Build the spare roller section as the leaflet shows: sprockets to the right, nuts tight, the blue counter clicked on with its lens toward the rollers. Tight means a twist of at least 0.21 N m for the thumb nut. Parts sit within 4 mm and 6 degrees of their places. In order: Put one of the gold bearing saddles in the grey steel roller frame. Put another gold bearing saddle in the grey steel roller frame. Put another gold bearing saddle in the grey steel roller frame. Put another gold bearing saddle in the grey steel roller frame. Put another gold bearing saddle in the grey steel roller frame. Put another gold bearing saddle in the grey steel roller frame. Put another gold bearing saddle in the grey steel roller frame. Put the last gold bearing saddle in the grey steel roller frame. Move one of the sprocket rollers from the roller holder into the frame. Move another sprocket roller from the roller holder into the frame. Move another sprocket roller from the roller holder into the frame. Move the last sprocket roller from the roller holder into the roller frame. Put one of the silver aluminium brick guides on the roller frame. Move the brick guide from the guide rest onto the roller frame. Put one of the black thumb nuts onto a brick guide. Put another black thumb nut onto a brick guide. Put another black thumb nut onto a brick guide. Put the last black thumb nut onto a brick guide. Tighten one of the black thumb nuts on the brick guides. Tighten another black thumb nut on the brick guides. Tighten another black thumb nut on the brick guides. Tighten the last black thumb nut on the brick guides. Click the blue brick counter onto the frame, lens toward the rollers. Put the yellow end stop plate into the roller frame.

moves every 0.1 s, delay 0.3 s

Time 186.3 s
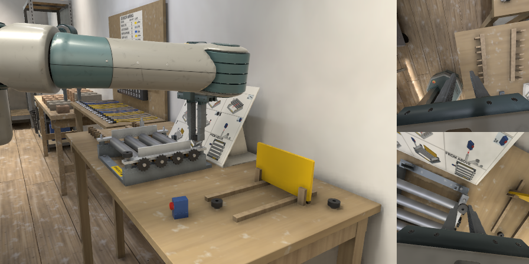C514 R498566495500600501573500432028e511506410 L366547581500600500585500552043e281493577

hold
hold
hold
R501499498
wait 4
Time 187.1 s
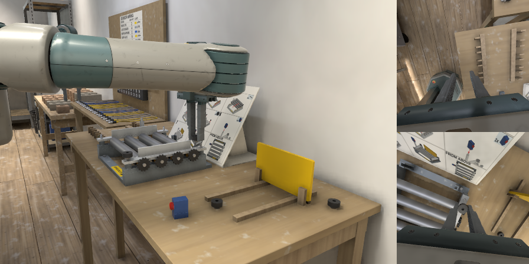C514 R498566495500600501573500431028e511506410 L366547581500600500585500552043e281493577

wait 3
R504500502
R508501506499500500500
R510502508
R509503508
R506505505500500500500
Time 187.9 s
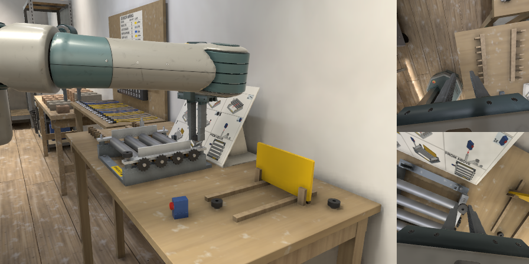C514 R499566495500600501573500431028e510506411 L366547581500600500585500552043e281493577

R502507502
R500510499
R500512499
Re500501500
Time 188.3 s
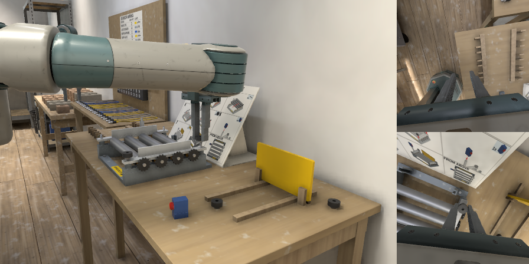C514 R501567498500600500573500431028e510506413 L366547581500600500585500552043e281493577

R500505499
hold
hold
hold
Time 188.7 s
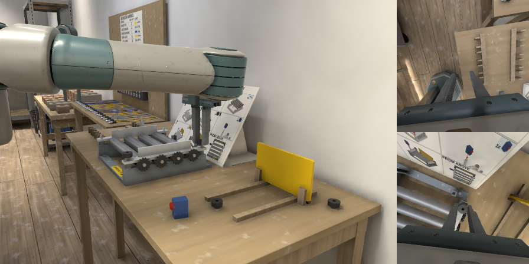C514 R501570498500600500573500431027e510507413 L366547581500600500585500552043e281493577

R500501498500500500511
hold
hold
hold
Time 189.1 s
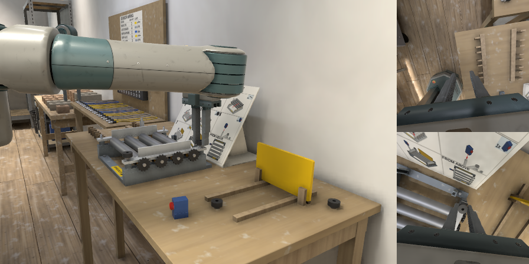C514 R501570498500600500573500431029e510507413 L366547581500600500585500552043e282493577

hold
hold
R499486499500498500500
R500472497500495500500
R501459491500489500500
